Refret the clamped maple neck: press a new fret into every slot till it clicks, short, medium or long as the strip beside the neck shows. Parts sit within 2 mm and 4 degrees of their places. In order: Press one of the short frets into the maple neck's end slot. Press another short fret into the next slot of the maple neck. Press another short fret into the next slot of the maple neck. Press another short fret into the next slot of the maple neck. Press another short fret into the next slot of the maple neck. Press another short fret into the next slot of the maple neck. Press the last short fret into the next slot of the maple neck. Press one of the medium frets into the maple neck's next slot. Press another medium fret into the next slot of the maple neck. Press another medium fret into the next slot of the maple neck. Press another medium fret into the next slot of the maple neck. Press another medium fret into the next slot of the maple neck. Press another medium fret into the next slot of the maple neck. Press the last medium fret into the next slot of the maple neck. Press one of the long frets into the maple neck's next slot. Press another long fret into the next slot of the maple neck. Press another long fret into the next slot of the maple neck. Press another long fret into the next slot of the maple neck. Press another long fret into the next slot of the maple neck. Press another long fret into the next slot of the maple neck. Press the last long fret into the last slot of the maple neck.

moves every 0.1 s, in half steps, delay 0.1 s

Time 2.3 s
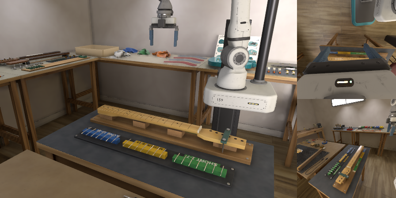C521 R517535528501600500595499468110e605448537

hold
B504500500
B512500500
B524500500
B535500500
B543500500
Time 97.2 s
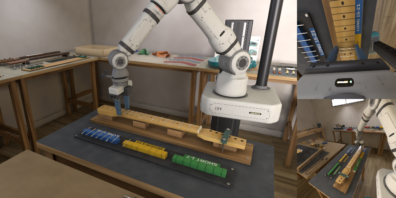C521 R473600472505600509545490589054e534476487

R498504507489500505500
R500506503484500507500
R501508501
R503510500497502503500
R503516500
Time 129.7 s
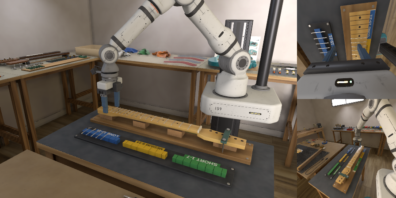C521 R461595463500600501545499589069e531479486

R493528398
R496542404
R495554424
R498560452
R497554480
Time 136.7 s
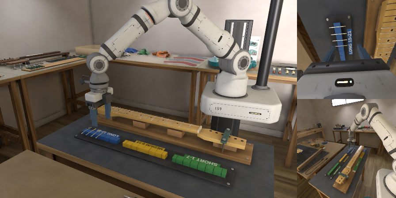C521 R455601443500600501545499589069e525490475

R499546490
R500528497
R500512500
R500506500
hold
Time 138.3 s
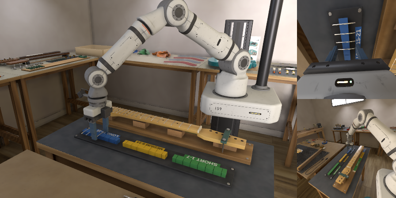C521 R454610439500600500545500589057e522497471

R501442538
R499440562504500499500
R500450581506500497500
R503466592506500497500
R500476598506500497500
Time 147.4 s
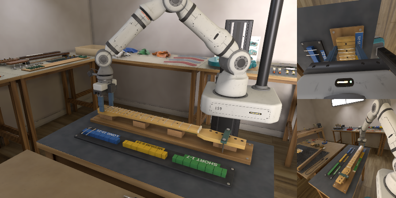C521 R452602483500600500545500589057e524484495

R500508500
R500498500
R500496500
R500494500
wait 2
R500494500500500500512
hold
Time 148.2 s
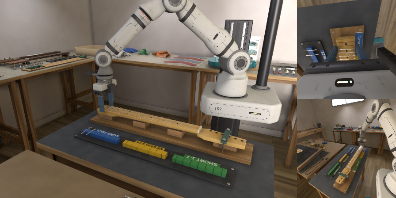C521 R452602483500600500545500589057e524484495

hold
hold
R501492499
R501474499
R496464479
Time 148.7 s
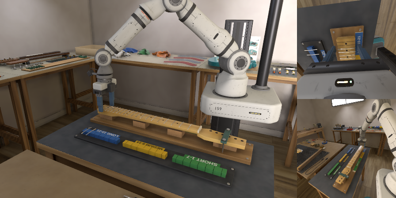C521 R452601483500600500545500589069e524484495

R488468445
R480482413
R479496401
R480508402
R479516404
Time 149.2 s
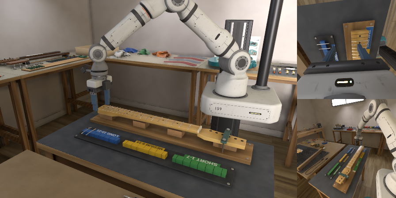C521 R449595468500600500545500589069e525485488

R479528406
R480542413
R484554432
R489560457
R495554480
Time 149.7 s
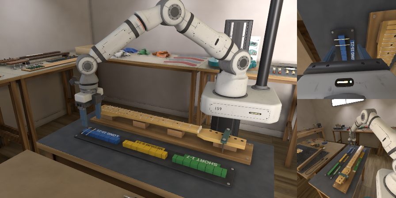C521 R444603446500600501545499589069e519498476

R499538493
R501520499
R501508501
hold
hold
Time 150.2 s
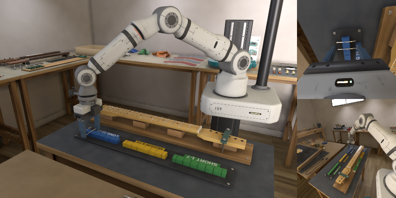C521 R443611444500600500545500589069e517504474

hold
R500500500500500500480
hold
hold
hold
hold
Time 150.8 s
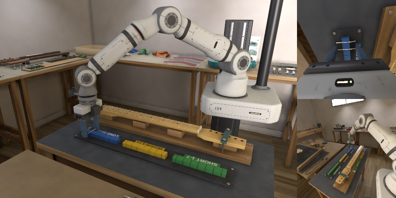C521 R443612444500600500545500589058e517504474

hold
R500496500
R499484501
R500466506
R504448524503500500500
R509438547504500499500
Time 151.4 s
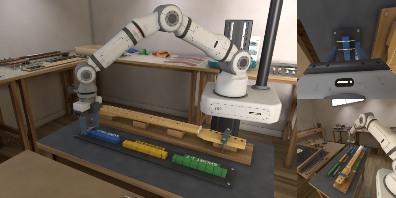C521 R443607445500600500545500589057e518502475

R510444568506500497500
R512458581506500497500
R513474591506500497500
R514480592506500497500
R513490594506500497500
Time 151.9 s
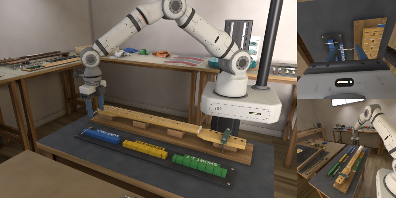C521 R446596463502600504545495589057e522491483

R513496591506500497500
R512510581506500497500
R509516567506500497500
R506522541
R503518517
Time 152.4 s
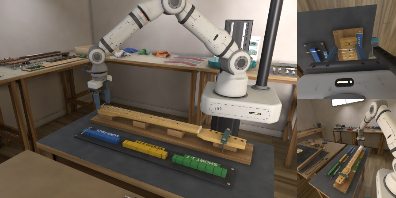C521 R449598483504600509545490589057e523486492

R501512501
R499506499
hold
hold
hold
R501500504499500501500
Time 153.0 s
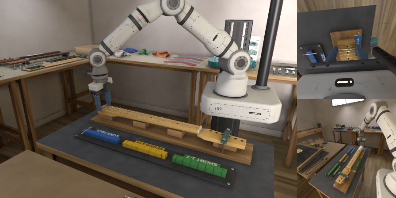C521 R449600484504600509545490589057e522488493

R501502507496500501500
R500504506489500505500
R499506501484500507500
R500506500489500505500
R501508499494500503500
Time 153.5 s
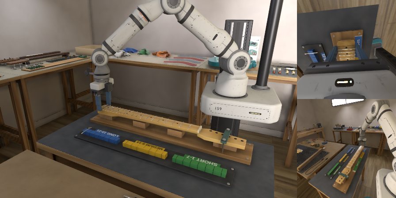C521 R449601484501600501545499589057e522486495

R500514500
R500516500
R500520500
R500524500
hold
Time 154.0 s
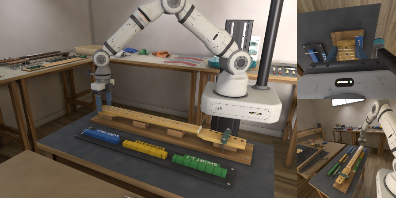C521 R449602484499600500545500589057e522486496

hold
hold
R500508500
R500498500
R500496500
R500494500
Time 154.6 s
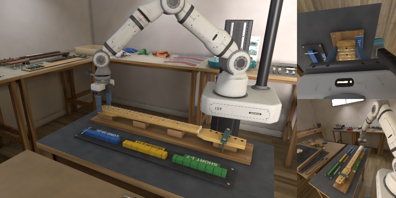C521 R449602484500600500545500589057e522486496

hold
hold
R500494500500500500512
hold
hold
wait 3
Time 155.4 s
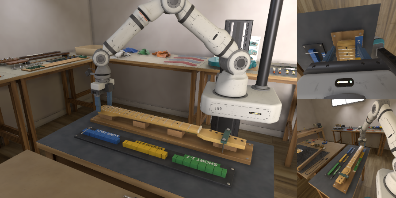C521 R449601484500600500545500589069e522486496

R500490500
R500472497
R493464479
R485468445
R476482418
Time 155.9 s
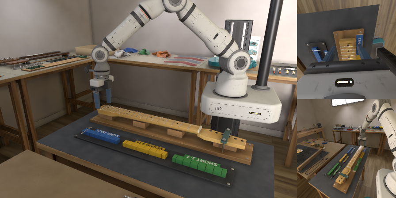C521 R449597482500600500545500589069e524484496

R473494406
R473506406
R472514408
R474526411
R474540416
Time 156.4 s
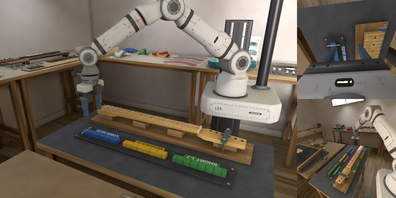C521 R441597459500600500545500589069e520492484

R480552433
R486562457
R495554480
R499538496
R500518500
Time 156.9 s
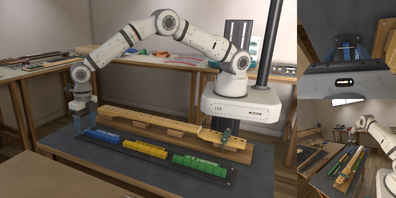C521 R438610447500600500545500589069e515506476

R499508501
R500504500
hold
R501500501
hold
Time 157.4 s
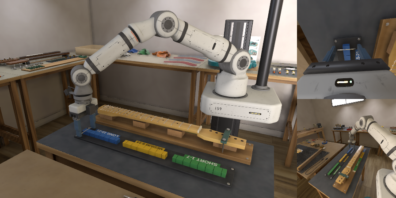C521 R438612447500600500545500589069e514507476

hold
R500500500500500500480
hold
hold
hold
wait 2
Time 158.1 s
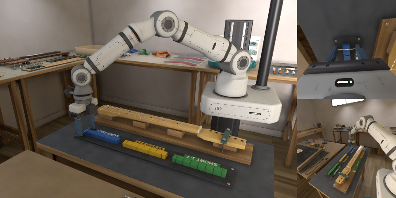C521 R438612447500600500545500589057e514507476

R500496500
R500484500
R501468504
R505448523501500499500
R511438545504500499500
R515444567506500497500
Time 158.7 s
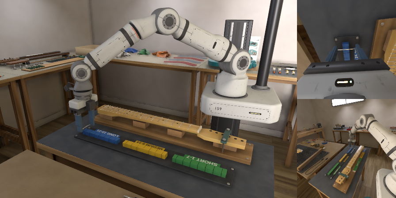C521 R438606448500600500545500589057e516504477

R517458578506500497500
R519472585506500497500
R519480588506500497500
R520488589506500497500
R519496588506500497500
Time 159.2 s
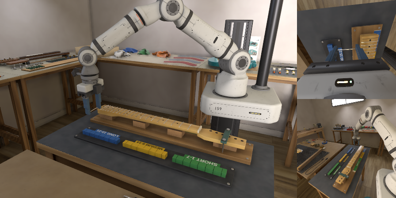C521 R443596467502600505545495589057e520492486

R516508579506500497500
R513518565506500497500
R508522540
R504520516
R500512503
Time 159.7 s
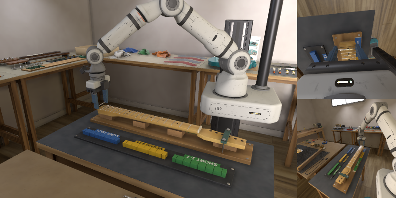C521 R446598485504600509545491589057e521488494

hold
R500502500
hold
hold
hold
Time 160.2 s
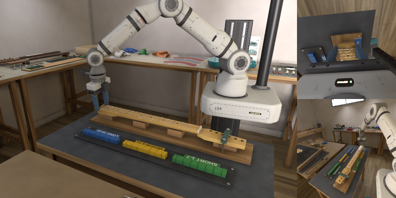C521 R446600485504600509545490589057e520489494

R501500504
R503500509496500501500
R501504507489500505500
R500506503484500507500
R501508501489500505500
R503508500
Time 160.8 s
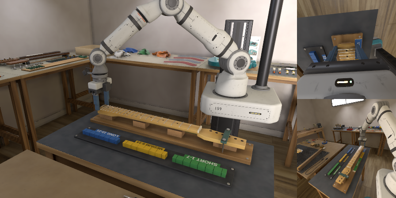C521 R447601486500600501545499589057e521488496

R500512500
R500518500
R500522500
R500524500
hold
